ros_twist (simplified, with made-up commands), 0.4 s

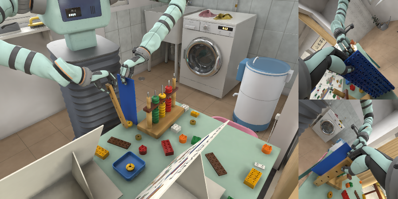R 424 -63 925, 6 39 -92, -12 92 38, 7, tips 13 28 104, 20 47 105, 5 47 105. L 418 10 932, 8 -37 -92, -27 88 -38, 2, tips 12 -31 104, 20 -45 105, 5 -46 105. Base. Camera 1062 -329 1320, -68 48 -55, 59 81 -3

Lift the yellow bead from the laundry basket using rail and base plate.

right_twist: {linear: {x: 0.001, y: 0.000, z: -0.015}, angular: {x: 0.01, y: 0.00, z: 0.00}}
right_gripper: {position: 0.000}
right_thumb: {thumb_x: 0.000, thumb_y: 0.000, thumb_z: 0.000}
right_index: {index_x: 0.000, index_y: 0.000, index_z: 0.000}
right_middle: {middle_x: 0.000, middle_y: 0.000, middle_z: 0.000}
left_twist: {linear: {x: 0.000, y: 0.000, z: -0.016}, angular: {x: 0.00, y: 0.00, z: 0.00}}
left_gripper: {position: 0.000}
left_thumb: {thumb_x: 0.000, thumb_y: 0.000, thumb_z: 0.000}
left_index: {index_x: 0.000, index_y: 0.000, index_z: 0.000}
left_middle: {middle_x: 0.000, middle_y: 0.000, middle_z: 0.000}
cmd_vel: {linear: {x: 0.000, y: 0.000}, angular: {z: 0.000}}
